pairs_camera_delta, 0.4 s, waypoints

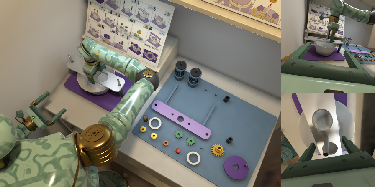R -204 -94 1253, 4 44 90, 50 -79 36, 88. L -384 40 1164, 69 -67 25, 72 62 -33, 110. Base. Camera 2025, -4 -44 -90

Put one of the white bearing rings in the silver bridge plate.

R: position x=+45 y=+12 z=-40 rotation rx=-0.1 ry=+0.3 rz=-0.3 | L: position x=+0 y=+0 z=-1 rotation rx=-0.3 ry=-0.4 rz=+0.3 | base forward=+0 left=+0 turn_left=+0.1
